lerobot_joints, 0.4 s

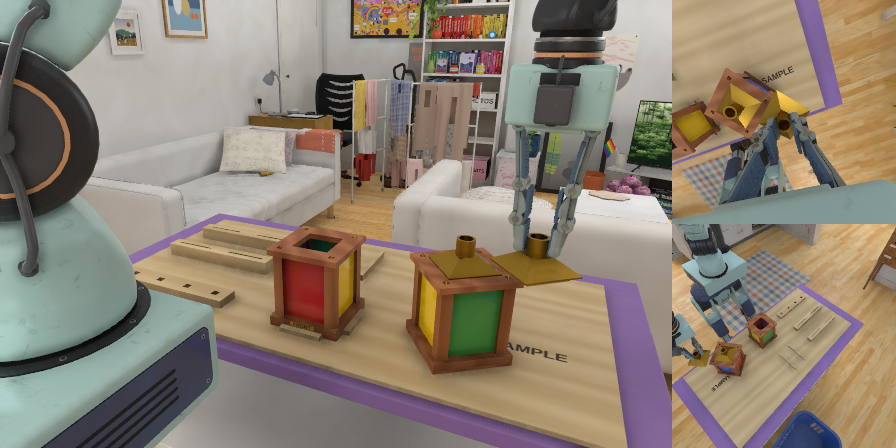R joints 33 25 -12 101 7 54 -43, 387 -334 212, 0 0 -100, -10 -99 0, 23. Torso joints 403. Base. Camera -166 -337 406, 85 40 -34, 42 -91 0
{"j1.pos": 33.3, "j2.pos": 25.5, "j3.pos": -12.5, "j4.pos": 100.9, "j5.pos": 6.7, "j6.pos": 54.0, "j7.pos": -42.5, "grip.pos": 17, "t1.pos": 403.2, "forward.pos": 0.0, "left.pos": 0.0, "turn_left.pos": 0.0}

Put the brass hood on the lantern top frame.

{"j1.pos": 22.5, "j2.pos": 16.8, "j3.pos": -13.4, "j4.pos": 108.3, "j5.pos": 4.9, "j6.pos": 55.5, "j7.pos": -21.0, "grip.pos": 0, "t1.pos": 403.2, "forward.pos": 0.0, "left.pos": 0.0, "turn_left.pos": 0.0}
